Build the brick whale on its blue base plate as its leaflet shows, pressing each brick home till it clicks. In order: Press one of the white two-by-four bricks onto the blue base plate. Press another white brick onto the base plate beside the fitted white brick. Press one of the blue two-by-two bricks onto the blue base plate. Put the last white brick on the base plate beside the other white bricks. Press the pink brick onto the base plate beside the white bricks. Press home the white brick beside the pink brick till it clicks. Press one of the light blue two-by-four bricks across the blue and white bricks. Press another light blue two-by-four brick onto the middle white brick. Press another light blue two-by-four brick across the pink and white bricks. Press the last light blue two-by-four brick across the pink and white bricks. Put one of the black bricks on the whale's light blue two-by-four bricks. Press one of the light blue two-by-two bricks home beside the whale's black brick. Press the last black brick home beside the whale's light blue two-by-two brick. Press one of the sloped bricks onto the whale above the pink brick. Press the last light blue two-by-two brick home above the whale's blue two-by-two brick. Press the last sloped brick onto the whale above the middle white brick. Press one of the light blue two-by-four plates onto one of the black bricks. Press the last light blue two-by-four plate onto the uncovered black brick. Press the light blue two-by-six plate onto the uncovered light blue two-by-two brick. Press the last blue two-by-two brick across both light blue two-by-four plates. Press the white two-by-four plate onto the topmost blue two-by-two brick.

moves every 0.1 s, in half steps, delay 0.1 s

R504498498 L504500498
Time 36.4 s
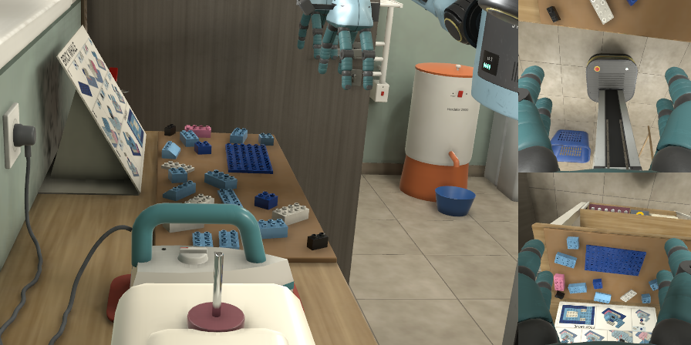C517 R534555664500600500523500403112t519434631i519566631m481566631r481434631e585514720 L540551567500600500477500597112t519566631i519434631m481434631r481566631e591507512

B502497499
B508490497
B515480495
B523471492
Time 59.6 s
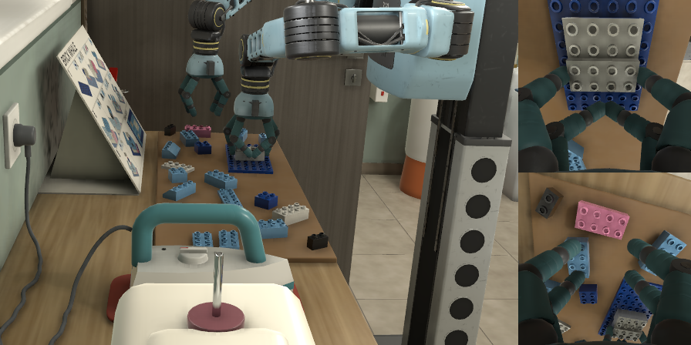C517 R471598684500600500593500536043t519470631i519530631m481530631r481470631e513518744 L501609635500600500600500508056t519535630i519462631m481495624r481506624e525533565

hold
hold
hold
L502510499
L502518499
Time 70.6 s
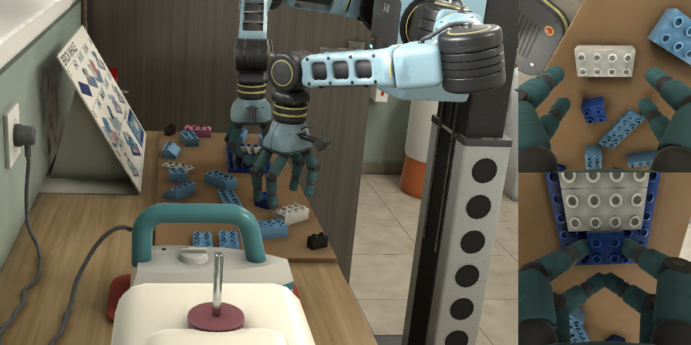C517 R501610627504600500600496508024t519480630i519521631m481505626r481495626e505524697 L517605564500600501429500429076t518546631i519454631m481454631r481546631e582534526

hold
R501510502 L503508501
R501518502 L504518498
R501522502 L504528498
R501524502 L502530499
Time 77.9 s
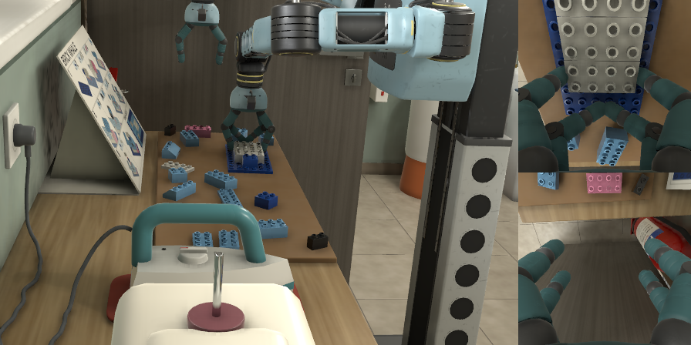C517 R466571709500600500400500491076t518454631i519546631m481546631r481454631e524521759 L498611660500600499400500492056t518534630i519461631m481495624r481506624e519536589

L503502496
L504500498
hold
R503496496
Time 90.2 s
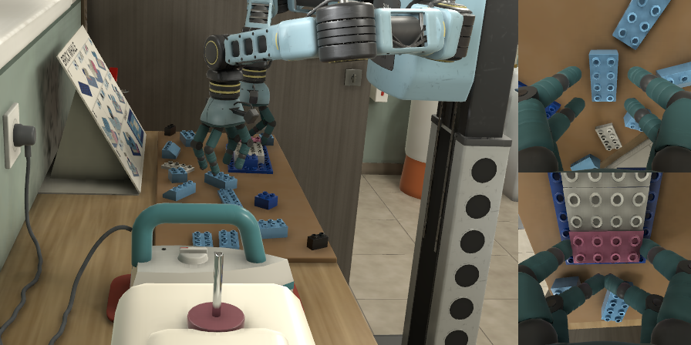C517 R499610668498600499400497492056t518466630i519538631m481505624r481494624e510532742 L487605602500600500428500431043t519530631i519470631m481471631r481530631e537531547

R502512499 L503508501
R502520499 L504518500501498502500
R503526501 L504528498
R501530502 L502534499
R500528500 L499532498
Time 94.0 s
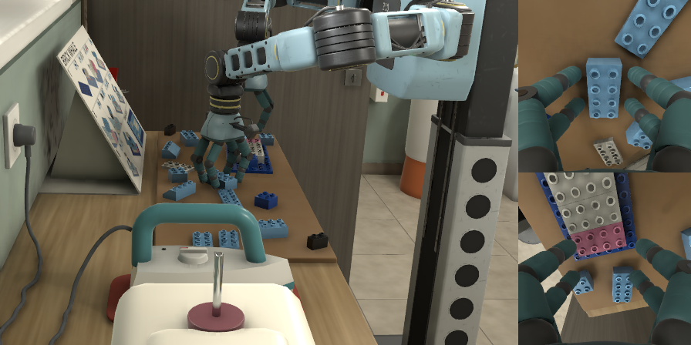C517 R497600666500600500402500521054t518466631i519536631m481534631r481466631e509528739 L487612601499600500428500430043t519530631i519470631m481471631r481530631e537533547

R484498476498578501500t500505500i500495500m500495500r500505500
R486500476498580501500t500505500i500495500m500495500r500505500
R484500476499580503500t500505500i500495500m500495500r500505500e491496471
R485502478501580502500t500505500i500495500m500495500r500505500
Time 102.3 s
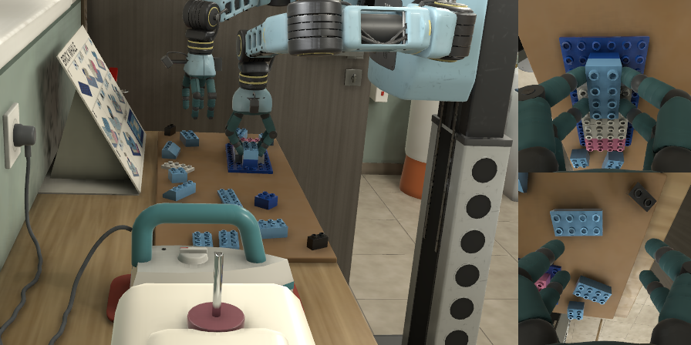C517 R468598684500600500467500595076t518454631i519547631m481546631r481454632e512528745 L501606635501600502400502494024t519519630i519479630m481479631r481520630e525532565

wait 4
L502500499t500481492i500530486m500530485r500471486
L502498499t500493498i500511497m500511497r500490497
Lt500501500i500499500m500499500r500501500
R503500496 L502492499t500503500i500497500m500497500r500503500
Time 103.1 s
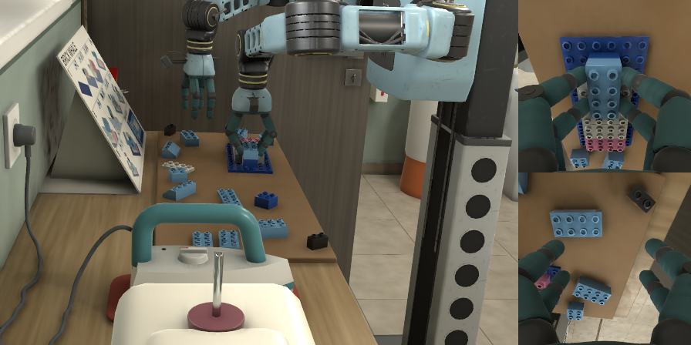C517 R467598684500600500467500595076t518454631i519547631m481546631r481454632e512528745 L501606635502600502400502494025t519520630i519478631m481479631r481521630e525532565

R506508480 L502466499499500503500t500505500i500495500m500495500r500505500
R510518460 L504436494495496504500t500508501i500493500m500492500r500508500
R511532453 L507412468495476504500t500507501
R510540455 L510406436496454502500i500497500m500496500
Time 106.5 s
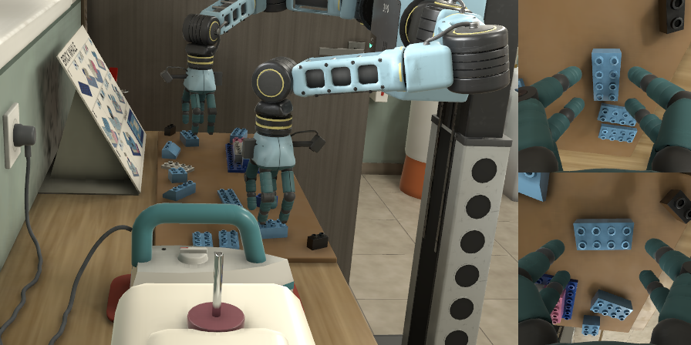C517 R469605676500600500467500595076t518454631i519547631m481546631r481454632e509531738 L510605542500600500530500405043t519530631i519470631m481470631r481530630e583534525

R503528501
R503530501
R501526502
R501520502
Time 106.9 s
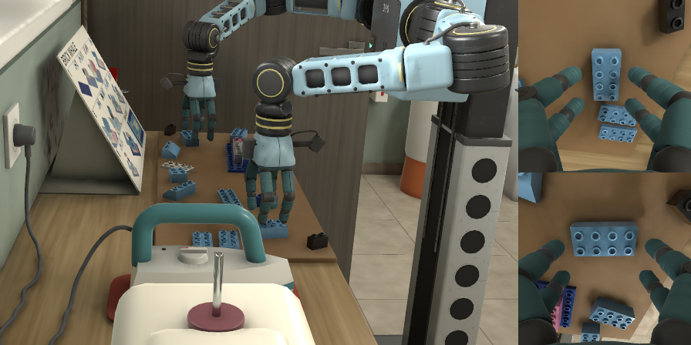C517 R469610675500600500467500595076t518454631i519547631m481546631r481454632e509533738 L510605542500600500530500405043t519530631i519470631m481470631r481530630e583534525

R503512501
R503506501
hold
hold
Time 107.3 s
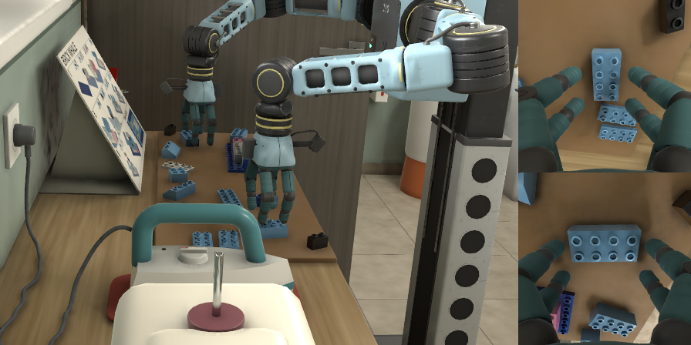C517 R469612675500600500467500595076t518454631i519547631m481546631r481454632e508534737 L510605542500600500530500405043t519530631i519470631m481470631r481530630e583534525

hold
Rt500512500i500488500m500488500r500511500
hold
Rt500512500i500489500m500488500r500511500
Rt500504500i500498500m500488500r500511499
Rt500499500i500501500m500488500r500512500
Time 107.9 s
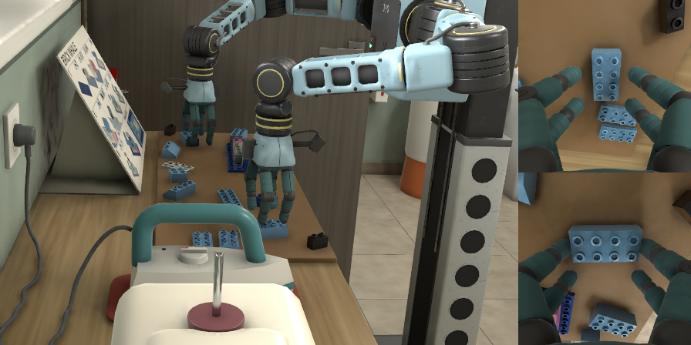C517 R469612675500600500467500595060t518463631i519539631m481536631r481463632e508534737 L510605542500600500530500405043t519530631i519470631m481470631r481530630e583534525

Rm500490500r500512500
Rt500511498i500483498m500487497r500513497
Rt500523495i500466492m500475490r500525490
Rt500531491i500455484m500466482r500533483
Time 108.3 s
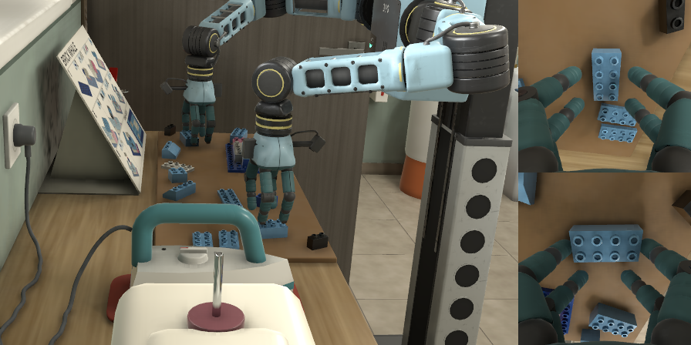C517 R469612675500600500467500595060t518463631i519540631m481524631r481476631e508534737 L510605542500600500530500405043t519530631i519470631m481470631r481530630e583534525

Rm500474486r500526487
Rt500533490i500452482m500483491r500517491
hold
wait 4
R506486499500494500500
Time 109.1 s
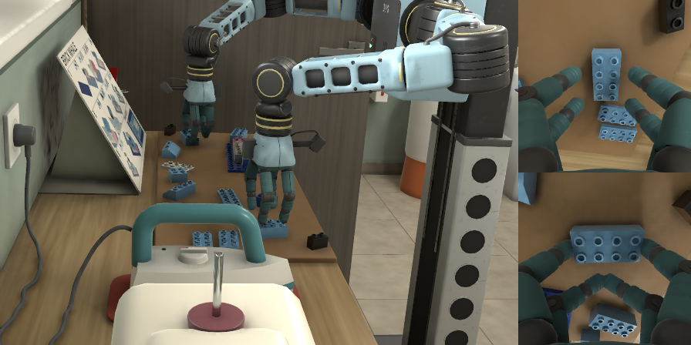C517 R469612675500600500467500595056t518466630i519539631m481505624r481494624e508534737 L510605542500600500530500405043t519530631i519470631m481470631r481530630e583534525

R514466493500482500500
R533446480500456500500
R559436461500426500500
R582436444500402500500
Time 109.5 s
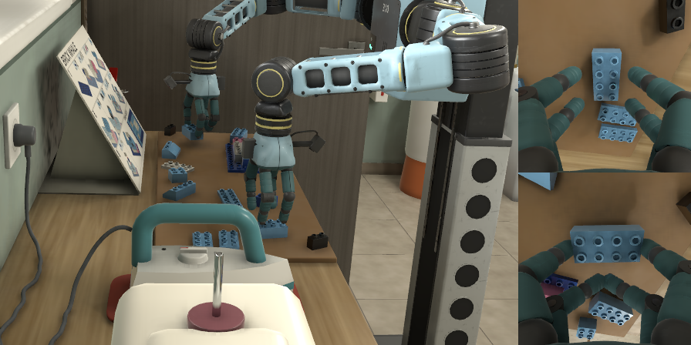C517 R472606673499600500454500589056t518466630i519539631m481505624r481494624e509532738 L510605542500600500530500405043t519530631i519470631m481470631r481530630e583534525

R596442432502388499500
R603452427501384497500
R606462425501382497500
R596482432501390497500
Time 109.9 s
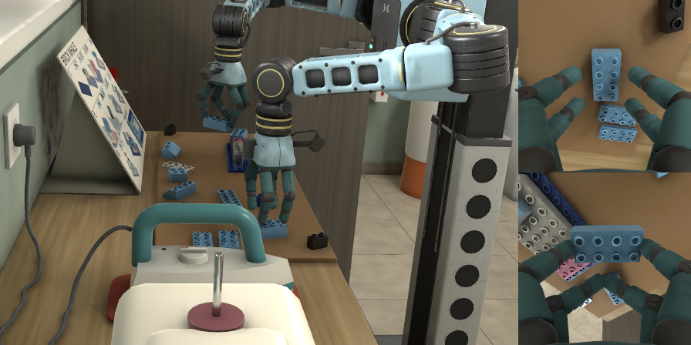C517 R487597662499600500411499546056t518466630i519539631m481505624r481494624e508528735 L510605542500600500530500405043t519530631i519470631m481470631r481530630e583534525

R579506447499406498500e488498455
R554520465499432498500
R530518484499460498500
hold
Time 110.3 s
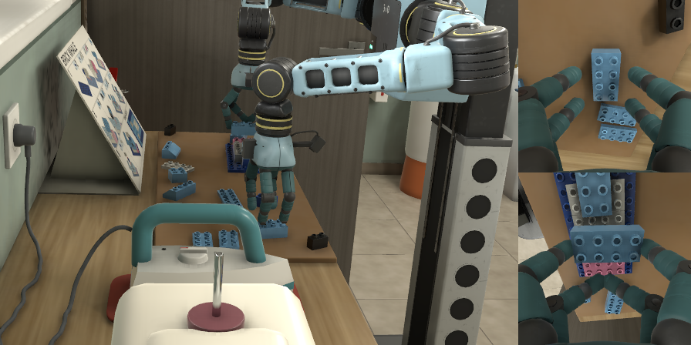C517 R499597653499600501400499497056t518466630i519539631m481505624r481494624e506527728 L510605542500600500530500405043t519530631i519470631m481470631r481530630e583534525

hold
hold
hold
R503506501496500502500
R504514503495502503500
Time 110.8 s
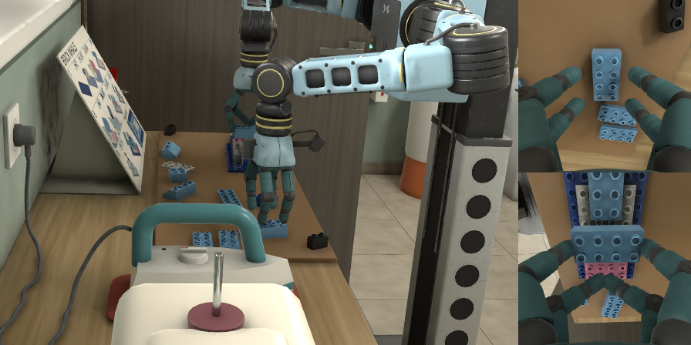C517 R500598653500600500400500492056t518466630i519539631m481505624r481494624e505528728 L510605542500600500530500405043t519530631i519470631m481470631r481530630e583534525

R504520503
R504522503
R503520501498500501500
R502516499
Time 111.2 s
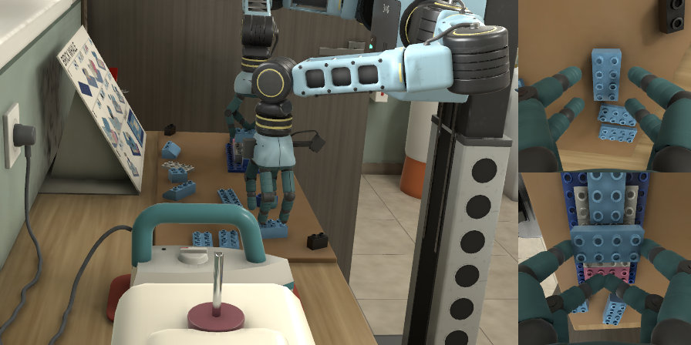C517 R500601653499600498400499493056t518466630i519539631m481505624r481494624e506529728 L510605542500600500530500405043t519530631i519470631m481470631r481530630e583534525

R502514499
R503512501
R501510502
R501508502
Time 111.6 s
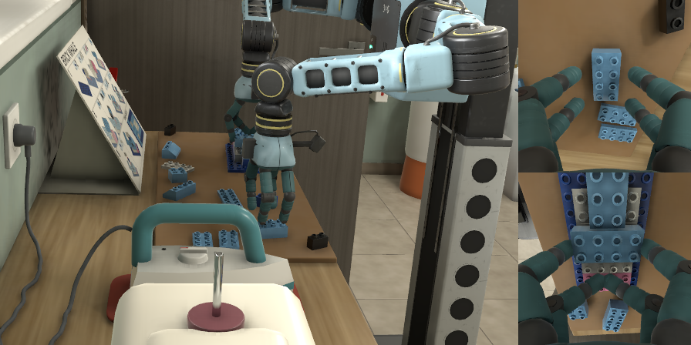C517 R500604652499600498400499492056t518466630i519539631m481505624r481494624e505531728 L510605542500600500530500405043t519530631i519470631m481470631r481530630e583534525

hold
hold
hold
R501496502504500500500 L503508501
R502494499507500501500 L506518499
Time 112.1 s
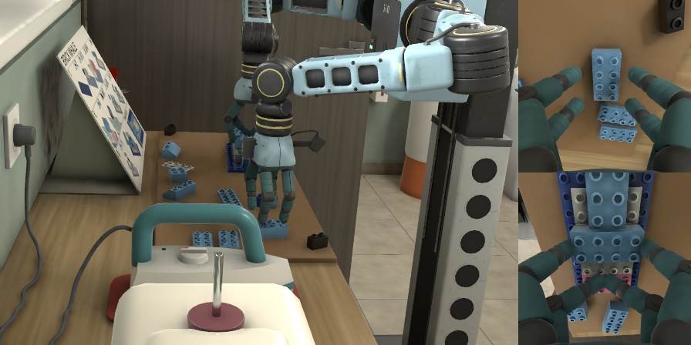C517 R500605653498600498400498492056t518466630i519539631m481505624r481494624e505531728 L510605542500600500530500405043t519530631i519470631m481470631r481530630e583534525

R502496499 L506528499
R503504501 L506530499
R502514504 L503526501
R502524504 L501520502
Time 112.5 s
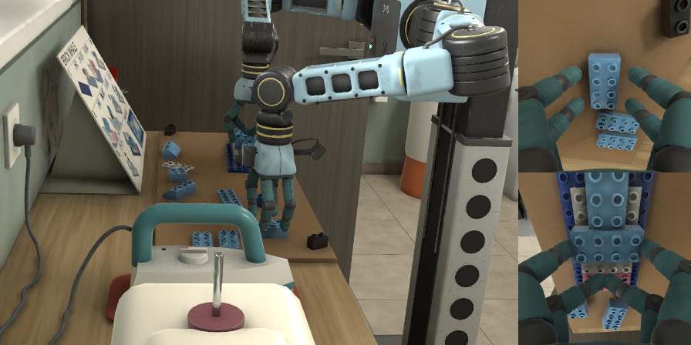C517 R500604652498600501400498492056t518466630i519539631m481505624r481494624e505531726 L511609542500600500530500405043t519530631i519470631m481470631r481530630e583535525

R502528504 L501512502
R501532502
R501530502
R501524502
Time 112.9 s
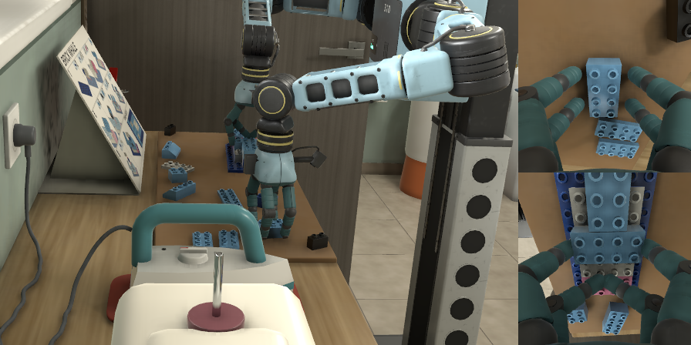C517 R500606652498600500400498492056t518467630i519539631m481505624r481494624e505532726 L511612542500600500530500405043t519530631i519470631m481470631r481530630e582535526

R499512503504500498500
R499502503
R499500503
hold
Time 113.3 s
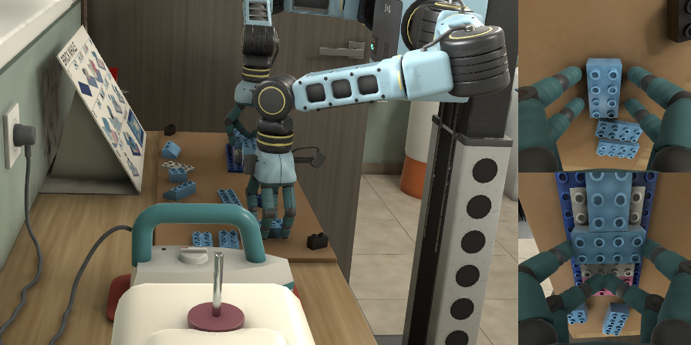C517 R500606652498600499400498492056t518467630i519540631m481505624r481494624e505532727 L511612542500600500530500405043t519530631i519470631m481470631r481530630e582535526

hold
hold
Rt500516497i500473495m500492496r500508496 Lt500488500i500511500m500512500r500489500
Rt500499500i500499500m500501500r500501500
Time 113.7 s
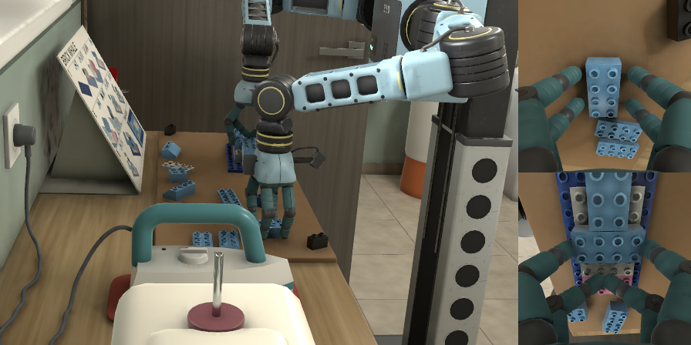C517 R500606652498600501400498492056t518467630i519540631m481505624r481494624e505531726 L511612542500600500530500405043t519530631i519470631m481470631r481530630e582535526

Rt500498500i500502500m500502500r500498500 Lt500488500i500511500m500512500r500489500
Rt500496500i500504500m500504500r500496500 Lt499500500i500499500m500502500r500496500
Rt500491500i500510500m500517503r500482503 Lt500490496i500515495m500515495r500487496
Rt500483501i500517500m500533506r500468506 Lt500480491i500530487m500530486r500472488
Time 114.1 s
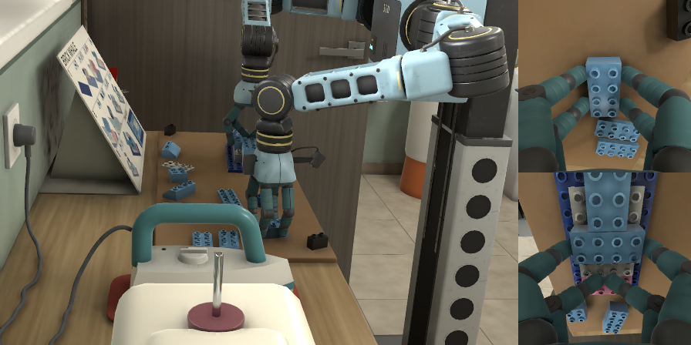C517 R500606652498600501400498492063t518463630i519543631m481508625r481491625e505532726 L511612542500600500530500405029t518522632i519476631m481478632r481523631e583535526

Rt500488501i500510500m500533506r500468506 Lt500472486i500540477m500540476r500462478
Rt500497501i500502500m500525504r500476504 Lt500474487r500463479
Ri500494500m500514501r500487501
Rt500504500i500492500m500507500r500493500 Lt500475488
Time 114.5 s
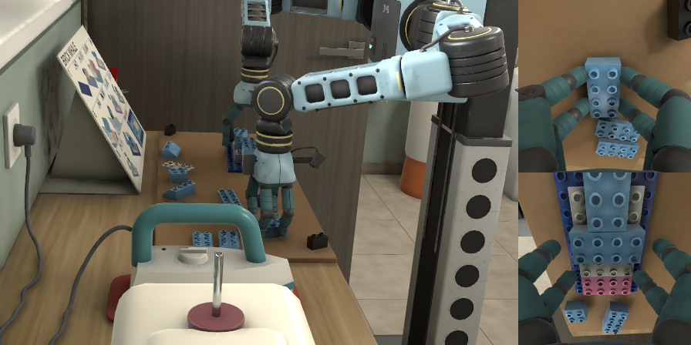C517 R500606652498600501400498492086t518451631i519553631m481541631r481459631e505532726 L511612542500600500530500405025t519519630i519478631m481479631r481520630e583535526

R501484502 L502484504
R501458502499500498500m500502500 L502458504500502500500
R501424506498514496500 L498440529500514500500
R502390513498542496500 L493438574500532500500e476486500
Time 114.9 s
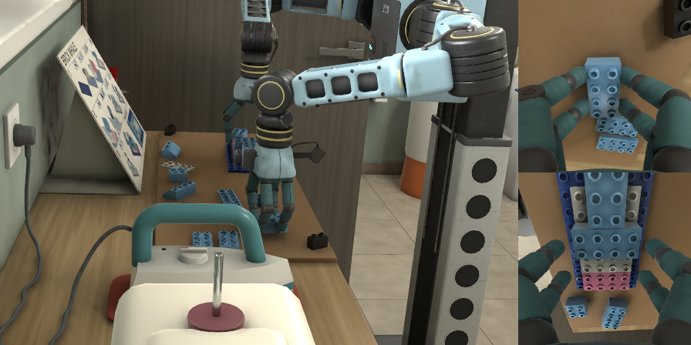C517 R500603652499600501400499493076t518454631i519546631m481545631r481455631e505531726 L511608542500600500529500404025t519519630i519478631m481479631r481520630e583535525

R499372527499568498500 L486446615500550500500
R496366548500586500500 L482456641500560500500
R494376576500594500500 L482464650500564500500
R491390599500598500500 L481468653500564500500
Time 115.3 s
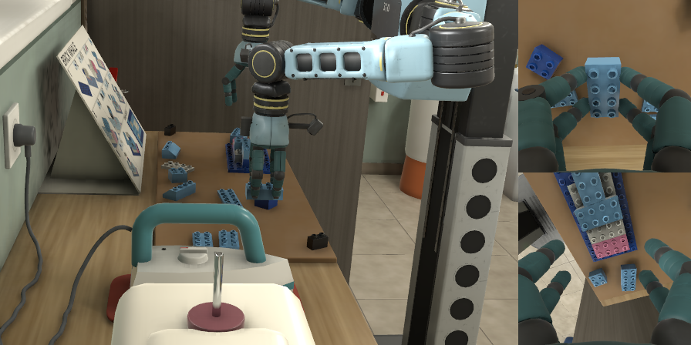C517 R500582657500600500404500529076t518454631i519546631m481546631r481455631e507522732 L508600560500600500502500400025t519519630i519478631m481479631r481520630e578533526

R492412619500598500500 L482470654500566500500e394468532
R490432633502598499500e570482606 L482472654500566500500e386462545
R488452643502598499500e580496608 L481472653500566500500
R489468649501598497500e587510605 L482476654502564499500
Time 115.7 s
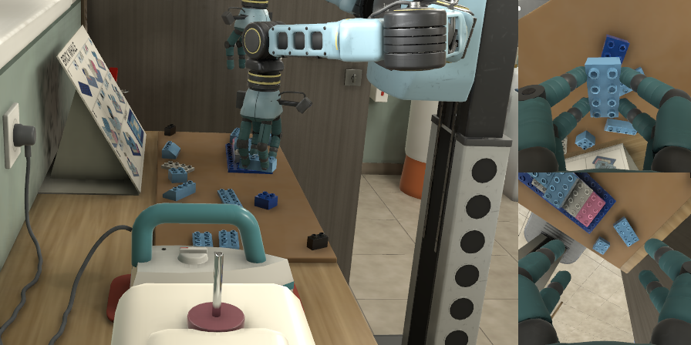C517 R498568676499600499434500575076t518454631i519546631m481546631r481455631e517517748 L505595585500600499466499406025t519519630i519478631m481479631r481520630e561529531

R489488651501600497500 L480478655502564499500
R489508649502598499500 L480480655503564501500
R490526633502592499500 L480482655503566501500
R493542603504578498500 L480486655503566501500
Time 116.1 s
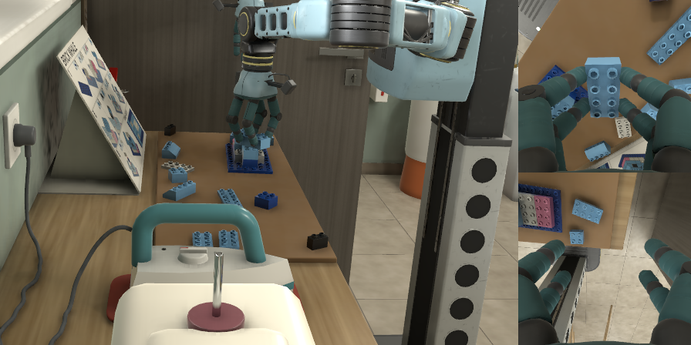C517 R495566701499600499484501599076t518454631i519546631m481546631r481455631e532520765 L502591610500600499434499425025t519519630i519478631m481479631r481520630e542524543

R496542566504556498500 L482490654503566501500
R498528534 L481496653503564501500
R502514513503514501500 L481504653503564501500
L481514653503564501500
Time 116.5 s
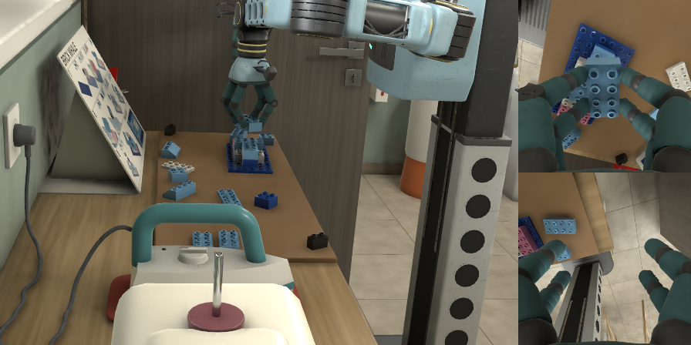C517 R494572711500600500513500599076t518454631i519546631m481546631r481455631e541525772 L499590633500600499413500450025t519519630i519478631m481479631r481520630e527524563

L483528636503560501500
L488542605504552503500
L491544566504538503500
L497530532
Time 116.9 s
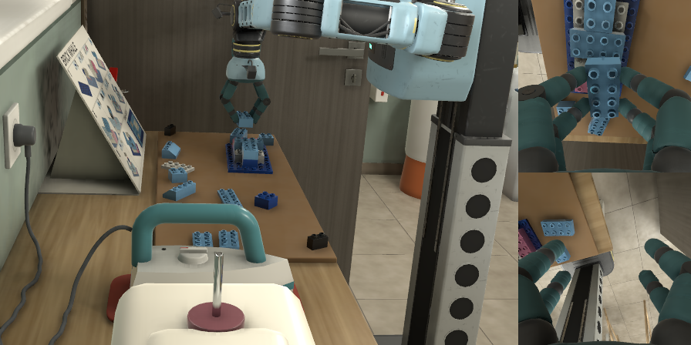C517 R495573712500600500515500599076t518454631i519546631m481546631r481455631e541526772 L496595657501600499401501486025t519519630i519478631m481479631r481520630e519528584

L498514510
hold
hold
L502500499501500502500
R502498499
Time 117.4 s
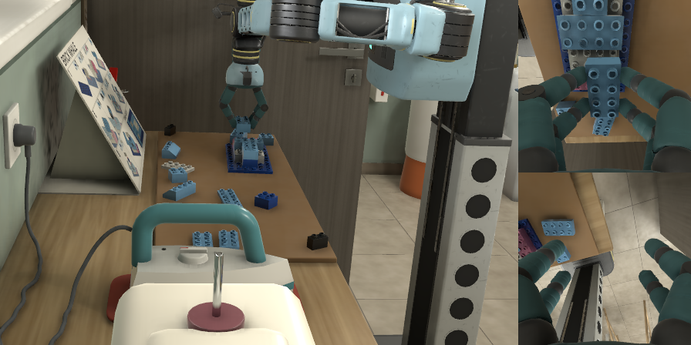C517 R495573712500600500515500599076t518454631i519546631m481546631r481455631e541526772 L495598660500600500400500492025t519519630i519478631m481479631r481520630e519530588

hold
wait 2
R503498496 L503498496
L502500495
hold
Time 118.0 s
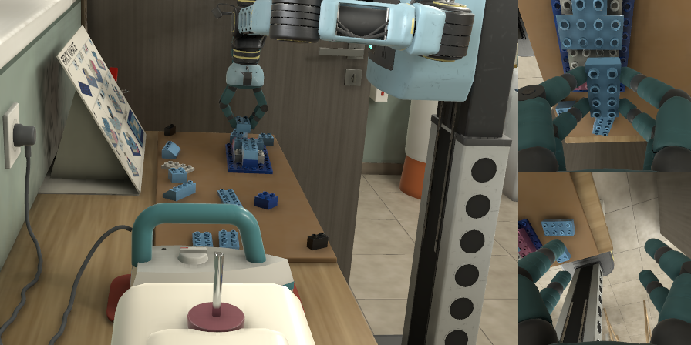C517 R494572712500600500515500599076t518454631i519546631m481546631r481455631e541526772 L495598660499600500400499492025t519519630i519478631m481479631r481520630e519530588

hold
Lt500476489i500539477
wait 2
Rt500499500i500501500m500502500r500498500
Rt500494501i500506501m500506501r500493501
Rt500487501i500513501m500513501r500486501
Rt500485501i500517500m500517500r500483500
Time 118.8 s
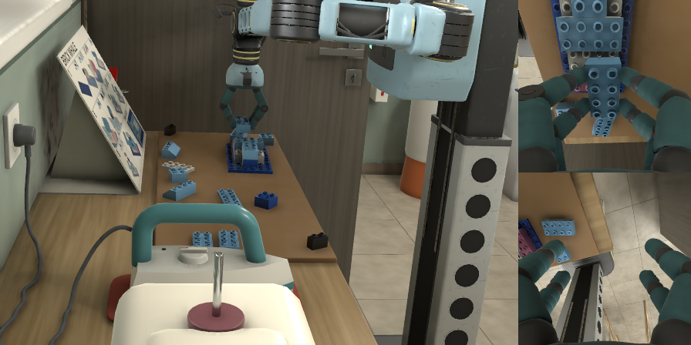C517 R495572712500600500515500599078t518453631i519547631m481547632r481453631e541525772 L495598660499600500400500492025t519519630i519478631m481479631r481520630e519530587

Rt500486499i500515499m500515499r500485499
Rr500491499
hold
hold
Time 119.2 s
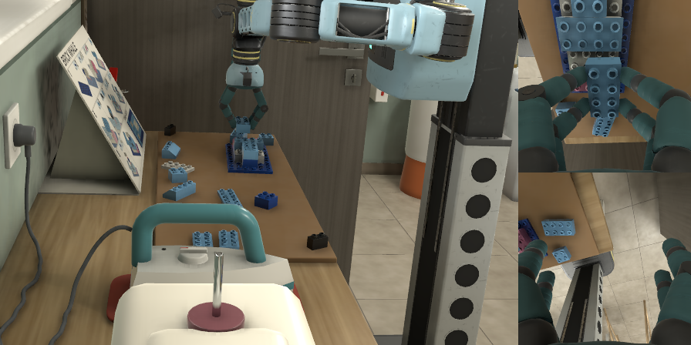C517 R495572712500600500515500599112t518436631i519565631m481564631r481435631e541526772 L495598660499600500400499492025t519519630i519478631m481479631r481520630e519530587

hold
Rt501512500i500488500m500488500r500512500 L501498497500504496500
L498500496499506494500
Rt500511500i500488500m500489500r500511500 L498506496
Rt500511499i500489499m500490499r500510499 L499514498501504497500
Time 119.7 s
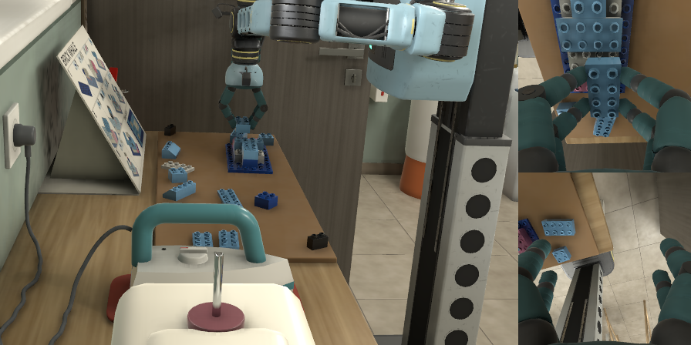C517 R495572712500600500515500599099t519443632i519558632m481558632r481442632e541525772 L495598659501600500400501494025t519519630i519478631m481479631r481520630e519530588

Rt500511497i500489499m500489499r500511499 L501520497
Rt500511493i500488495m500489496r500511497 L501524497
Rt500515484i500487487m500488488r500512489 L503522496
Rt500516484i500483483m500483483r500516484 L503518496
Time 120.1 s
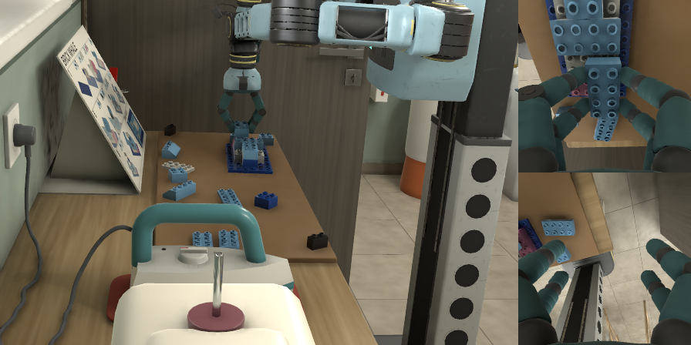C517 R495572712500600500515500599073t519457629i519546630m481546630r481454631e541525772 L495601659503600500400503495025t519519630i519478631m481479631r481520630e519532588

Rt500513486i500486484m500485484r500515483 L503514496
Rt500509491i500489488m500488488r500512487 L503512496
Rt500508496i500491493m500491492r500508491 L501510497
Rt500508498i500492496m500492495r500508495 L502508499
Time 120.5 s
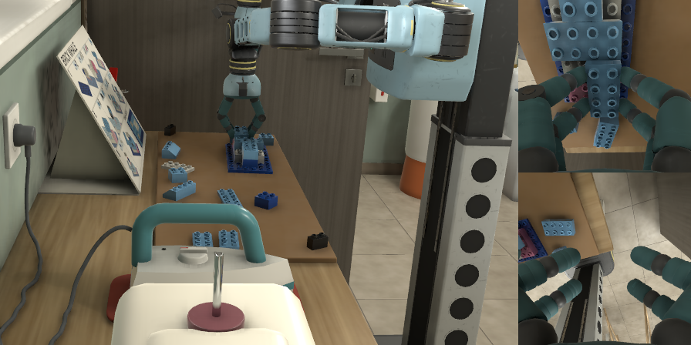C517 R495572712500600500515500599039t519473611i519528613m481529614r481471614e541525772 L495604659503600500400503495025t519519630i519478631m481479631r481520630e519533588

Rt500504499i500492498m500492497r500509497
Rt500503500i500497499m500498499r500503499
Rt500501499i500499499m500499499r500501499
Rt500503499i500497498m500497498r500503498
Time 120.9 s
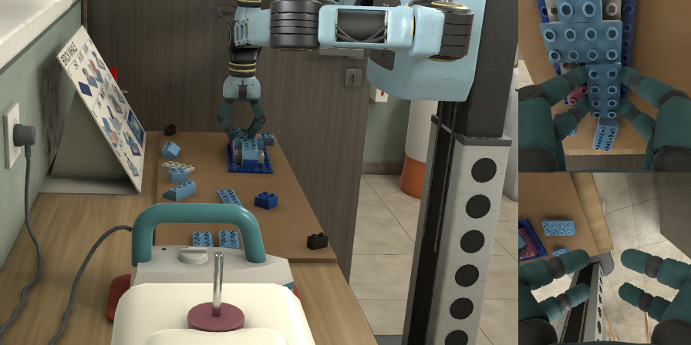C517 R495572712500600500515500599024t519480609i519521609m481521609r481479609e541525772 L495605659503600500400503495025t519519630i519478631m481479631r481520630e519534588

Rt500501500i500498500m500497500r500503500
Rt500502499i500496499m500497499r500504499
Rt500504498i500493497m500494497r500506497 L502498499
Rt500500501i500500501m500500501r500500501 L502492499
hold
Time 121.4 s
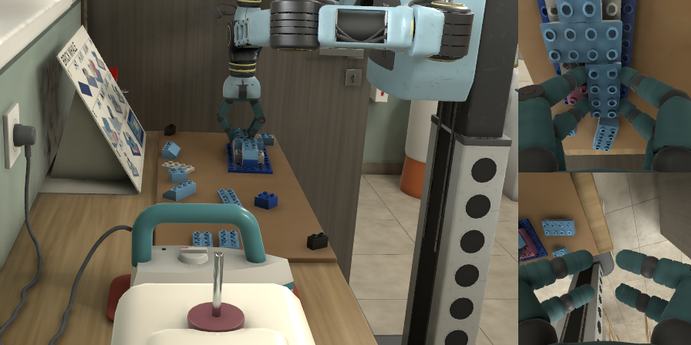C517 R495572712500600500515500599017t519483608i519517608m481518608r481483608e541526772 L495605659502600500400503495025t519519630i519478631m481480631r481520630e519534588

L502496499
Ri500502501 L504508498
Rt500499500 L504520498
L504526498
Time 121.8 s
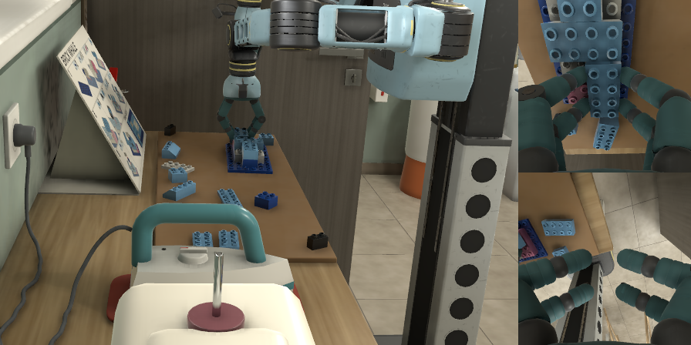C517 R495572712500600500515500599019t519482609i519518609m481518609r481482609e541526772 L495605659503600500400503495025t519519630i519478631m481479631r481520630e519534588

L502530499
L501532497t500474487i500538478
hold
L501518497
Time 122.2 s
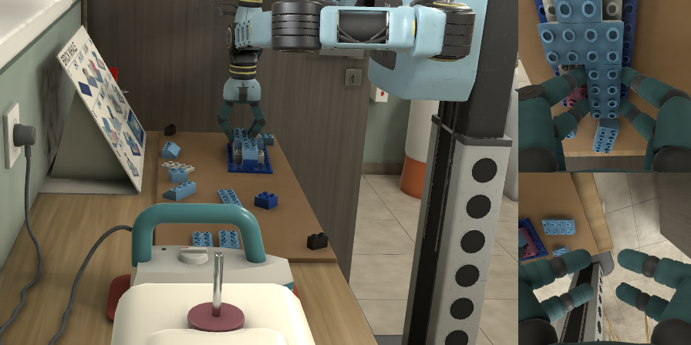C517 R495572712500600500515500599020t519482609i519518609m481518609r481482609e541525772 L495606659502600501400502495024t519519630i519479630m481480631r481520630e519535588

L501506497
L501500497
hold
hold
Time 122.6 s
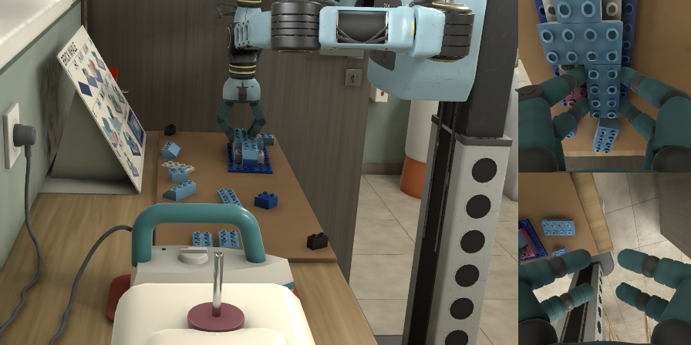C517 R494573712500600500515500599020t519482609i519518609m481518609r481482609e541526772 L495606659503600501400503495025t519519630i519478630m481479631r481520630e519535588

hold
L504500498t500487495i500521492m500521491r500480492
Lt500499500i500499500m500499500r500499500
L502498499t500502500i500498500m500498500r500502500
L504492498t500504500i500496500m500496500r500504500
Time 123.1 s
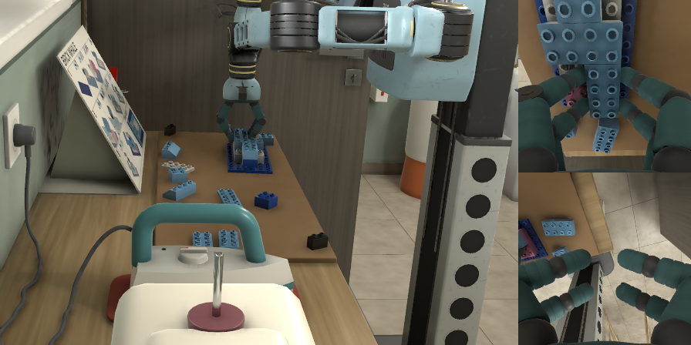C517 R494572712500600500515500599020t519482609i519518609m481518609r481482609e541526772 L495606659502600501400502495027t519520630i519476631m481478631r481521630e519535588

R504498498 L504468498499498503500t500508500i500494500m500493500r500507500
R505500496 L506440493498498505500t500509501i500493500m500493500r500508501
R506512480 L511416471498494505500t500506501i500496500m500495500r500506501e506450466
R508530461 L517408443500492504500e514442440
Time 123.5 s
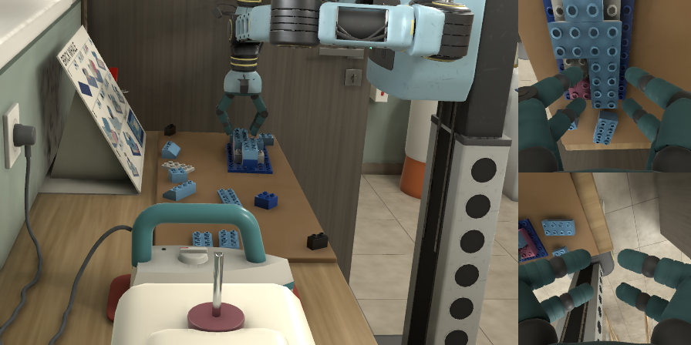C517 R495573712500600500515500599020t519482609i519518609m481518609r481482609e541526772 L495600659501600500400501495042t519528630i519471631m481471631r481528631e519532588

R511556435e456496472 L526424406501486502500r500501500
R513578414e443496463 L534450376500484500500
R514594407e430504451 L541476357499482498500
R515606409e428516446 L545492351499482498500
